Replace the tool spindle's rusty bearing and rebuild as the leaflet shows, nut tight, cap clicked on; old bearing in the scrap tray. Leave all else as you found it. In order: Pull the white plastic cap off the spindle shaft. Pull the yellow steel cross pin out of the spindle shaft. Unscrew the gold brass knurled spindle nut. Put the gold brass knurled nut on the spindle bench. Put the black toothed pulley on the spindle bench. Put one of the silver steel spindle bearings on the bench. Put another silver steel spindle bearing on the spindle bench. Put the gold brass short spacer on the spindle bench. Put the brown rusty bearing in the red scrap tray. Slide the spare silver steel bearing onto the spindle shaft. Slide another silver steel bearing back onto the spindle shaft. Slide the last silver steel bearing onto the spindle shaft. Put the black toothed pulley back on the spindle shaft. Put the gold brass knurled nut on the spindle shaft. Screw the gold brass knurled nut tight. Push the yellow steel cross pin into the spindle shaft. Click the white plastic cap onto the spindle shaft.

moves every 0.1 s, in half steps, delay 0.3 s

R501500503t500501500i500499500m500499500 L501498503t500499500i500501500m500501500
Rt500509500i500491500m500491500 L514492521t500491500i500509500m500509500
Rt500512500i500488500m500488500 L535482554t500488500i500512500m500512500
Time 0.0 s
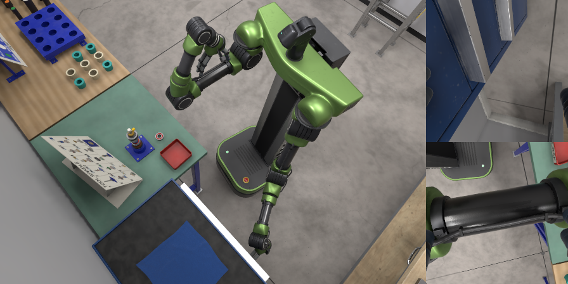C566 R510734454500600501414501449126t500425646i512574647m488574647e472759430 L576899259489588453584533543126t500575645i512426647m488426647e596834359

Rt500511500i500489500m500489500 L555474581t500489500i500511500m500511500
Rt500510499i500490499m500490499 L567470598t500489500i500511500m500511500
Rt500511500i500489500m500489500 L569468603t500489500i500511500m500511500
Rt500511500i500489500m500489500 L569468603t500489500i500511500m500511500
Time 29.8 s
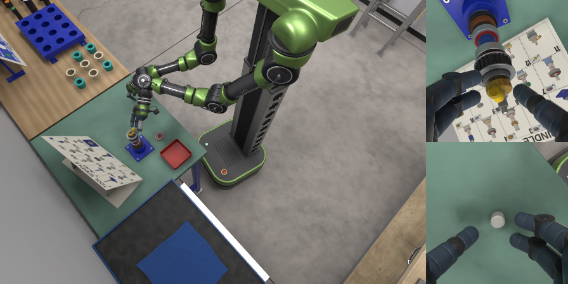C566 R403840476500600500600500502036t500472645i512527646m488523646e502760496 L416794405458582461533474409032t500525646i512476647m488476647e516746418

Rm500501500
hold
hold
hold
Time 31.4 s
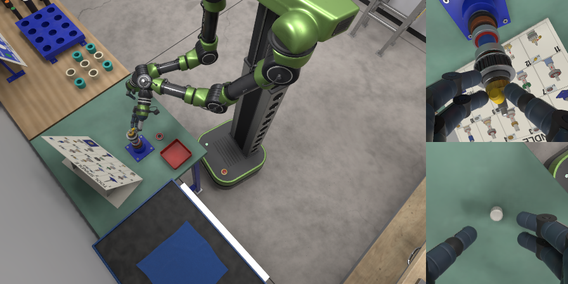C566 R403836476500600500600500502040t500471645i512528647m488528646e503760496 L416794405458582461532474409015t500514646i512476647m488487647e516746418

Lt500492497m500512496
Lt500492497m500514495
Lt500491496m500516493
Lm500518491
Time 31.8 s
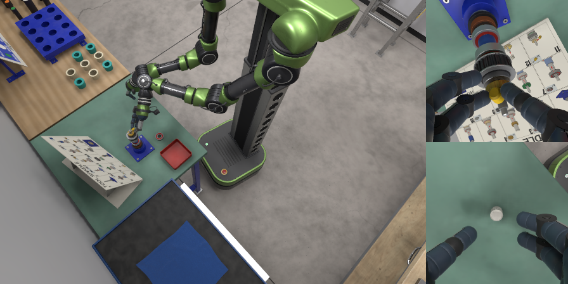C566 R403836476500600500600500502040t500471645i512528647m488528646e503760496 L416794405458582461532474409013t500512646i512476647m488487648e516746418

hold
hold
L513498506t500499499m500502499
L521498513m500503499
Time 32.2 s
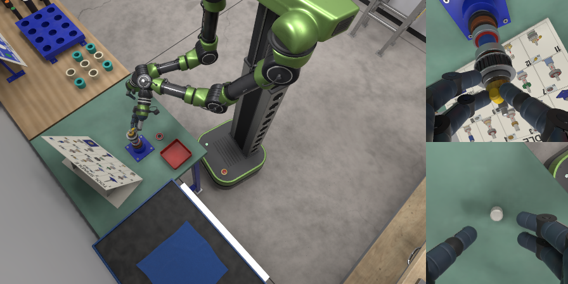C566 R403836476500600500600500502040t500471645i512528647m488528646e503760496 L416794405458582461532474409012t500511646i512476647m488488648e516746418

L527498519t500497499m500505498
L529498522t500495498m500508497
L529498522t500494498m500510496
L529498520t500493498m500512495
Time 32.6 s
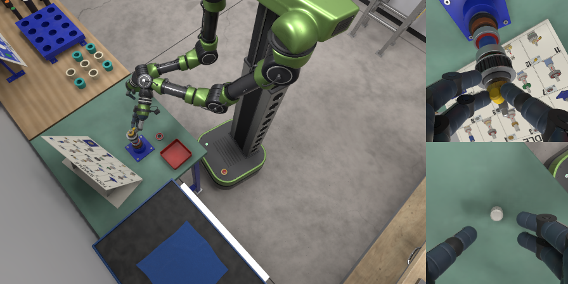C566 R403836476500600500600500502040t500471645i512528647m488528646e503760496 L417794406458582461532474409013t500512646i512476647m488488647e517746418

L540494513500504500500
R504494493500502500500 L553490499500510500500
R516470463500510500500 L565484462500520500500t500499499m500503499
R531444430500520500500 L573476425500528500500t500498499m500505499
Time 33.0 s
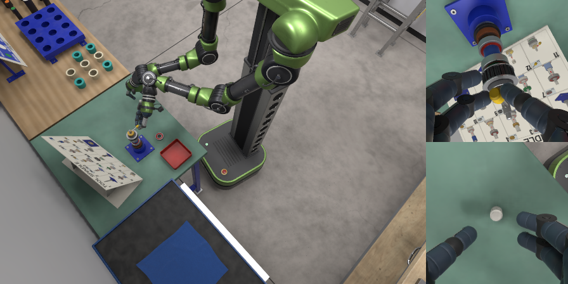C566 R404836476500600500600500502040t500471645i512528647m488528646e503760496 L420794409458582461532474409013t500512646i512476647m488488647e521748418

R542424404500528500500 L580468398500534500500m500507498
R548416394500534500500 L582464386499536502500t500495498m500509497
R549416390500534500500 L582464384499538502500t500494498m500512496
R546416391500536500500 L580464385497538501500t500492497m500513495
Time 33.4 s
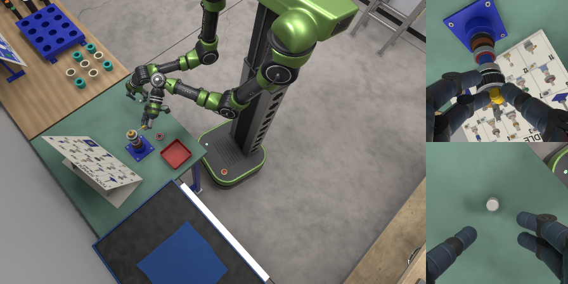C566 R405833471500600500600500497040t500471645i512528647m488528646e504760496 L430792406455582466524474406013t500512646i512476647m488488647e533754413

R544414390498534499500 L580464385497538501500
R544414390498536499500 L579464387497538501500
R545414388499536497500 L580464385499538502500
R543414388501538498500 L580464385499538502500
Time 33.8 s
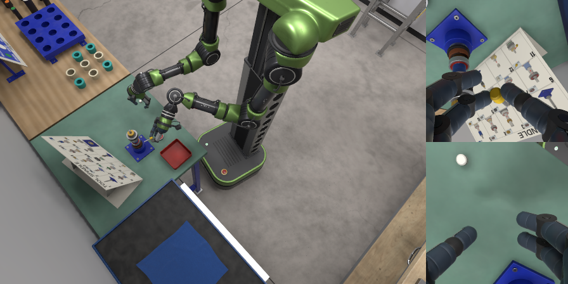C566 R412820454500600501598500479040t500471645i512528647m488528646e503760495 L442787387448582477504475403013t500512646i512476647m488489648e555760404

R537416386501542498500 L580464385499538502500
R531418386501544498500 L575464392497536501500
R519422384499542497500 L555472421497526503500
R505428384499536497500
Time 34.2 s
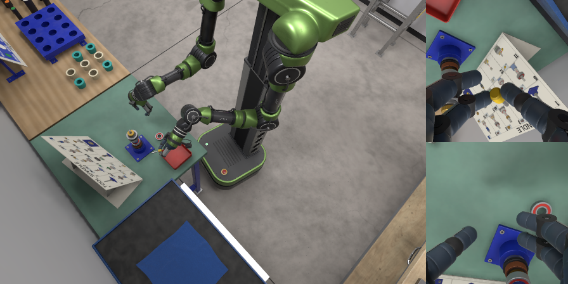C566 R419806436499600500591501459040t500471645i512528647m488528646e498759488 L454782369445583489482475405012t500512646i512476647m488489647e572760404

R471444389499532497500
R440462400501530498500
R429492422500526500500
R435516443500522500500
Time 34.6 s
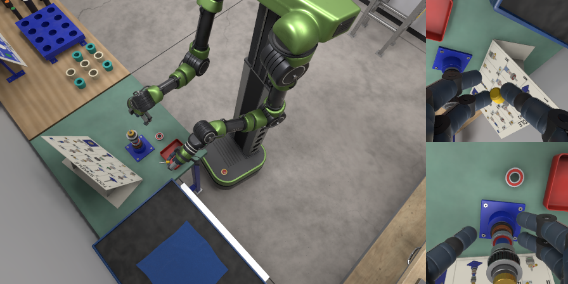C566 R422793417500600500579500439040t500471645i512528647m488528646e489755473 L464777354443582498467475409012t500512646i512476647m488489647e576759409

R457538469
R479546487 L503498503
R494536498497502501500
hold
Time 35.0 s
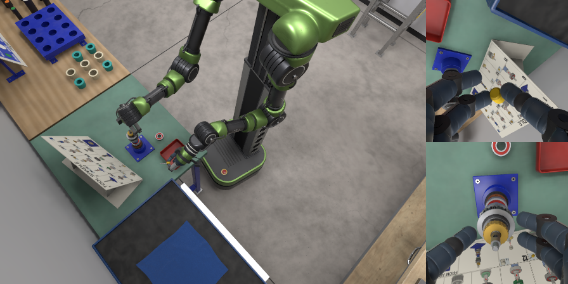C566 R412791403500600501569500428040t500471645i512528647m488528646e477745457 L464777354442582498467474409012t500512646i512476647m488489647e577759409

hold
hold
hold
hold
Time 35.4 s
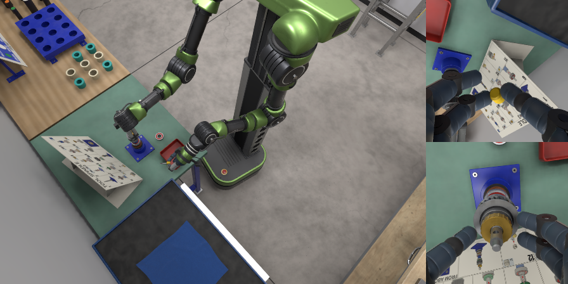C566 R410797401500600500567500426040t500471645i512528647m488528646e475743455 L464777354442582498467474409012t500512646i512476647m488489647e577759409

R501500503
hold
L501498504
hold
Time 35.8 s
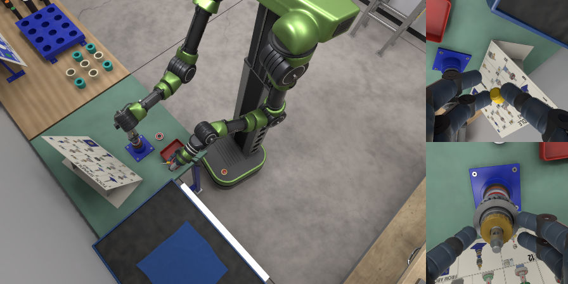C566 R409797401500600500567500426040t500471645i512528647m488528646e475743455 L464777354442582498467474409012t500512646i512476647m488489647e577759409

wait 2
Rt500504500i500495500m500496500
Rm500495500
Rt500505500i500495500 L501498503
Rt500504500i500495500m500495500
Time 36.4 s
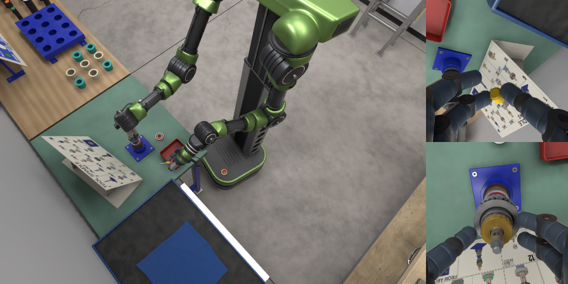C566 R409797401500600500567500426040t500471645i512528647m488528646e475744455 L464777354442582498467474409012t500512646i512476647m488489647e577759409

Rt500504500i500495500m500496500
Rt500504500i500495500m500496500
Rt500499500i500495500m500496500
Ri500499500m500496500
